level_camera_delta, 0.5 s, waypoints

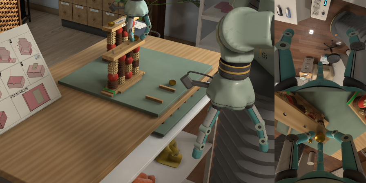R 13 633 1625, 0 100 -1, 43 1 90, 36, tips 0 -26 146, 23 13 146, -22 13 146. L 198 516 760, 0 100 0, -19 0 98, 142, tips 0 82 147, 71 -41 147, -71 -41 147. Base. Camera 826, 2 48 88, 100 -3 0

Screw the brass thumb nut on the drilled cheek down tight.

R500500499500351501499t500500500i500500500m501500500 L500500500 B500500500
